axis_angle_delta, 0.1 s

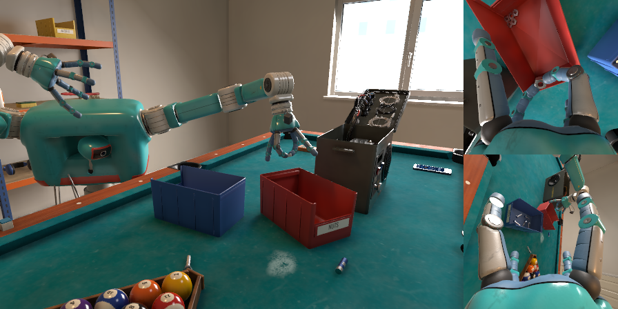R 448 116 375, -19 87 -45, 88 36 31, 126, tips 0 -73 123, 72 0 123, 0 72 123, -72 0 123. L 511 662 180, 26 10 -96, 56 -83 6, 12, tips 0 13 111, 87 0 116, 0 -12 111, -79 0 120. Camera 1338 349 433, -95 17 -27, 17 99 0

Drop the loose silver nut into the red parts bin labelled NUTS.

right position: 0.0 0.0 0.0
left position: 3.1 0.9 0.0; rotation: 0.35 -0.18 -0.92 9.2; gripper: 0.0; thumb: 0.0 -0.3 -0.2; index: 0.1 0.0 -0.1; middle: 0.0 0.6 -0.3; ring: 0.0 0.0 0.0
